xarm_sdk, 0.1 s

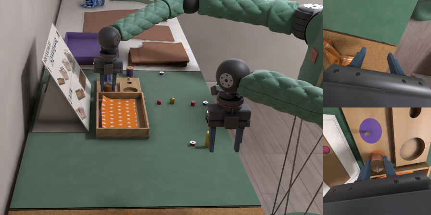R 864 -316 39, 0 0 -100, -99 11 0, 33. L 650 429 182, 0 0 -100, -99 11 0, 59. Camera 1134 1622 891, -22 -88 -43, -97 22 6
right.set_servo_cartesian([863.9, -316.0, 39.3, -179.8, 0.0, -96.2])
right.set_gripper_position(257)
left.set_servo_cartesian([649.6, 429.3, 182.3, -179.9, -0.2, -96.5])
left.set_gripper_position(457)

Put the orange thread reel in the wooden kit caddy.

right.set_servo_cartesian([864.0, -316.2, 38.9, -179.8, 0.0, -96.2])
right.set_gripper_position(408)
left.set_servo_cartesian([649.6, 429.2, 182.3, -179.9, -0.2, -96.5])
